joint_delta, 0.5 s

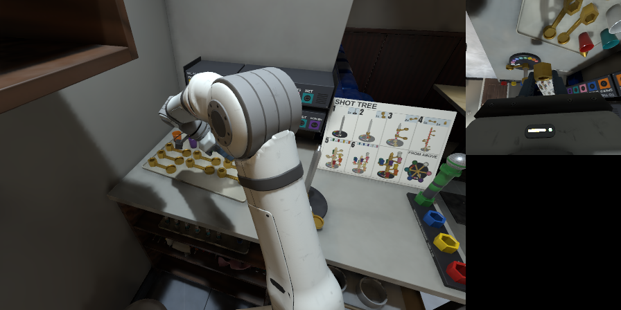R joints -26 25 94 -39 83 127, 555 92 181, 3 -68 -74, 100 4 1, 33. Torso joints 379. Base. Head -6 39. Camera 9 141 621, 77 -8 -63, -11 -99 0

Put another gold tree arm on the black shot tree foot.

R579347545470532359467 B500500500
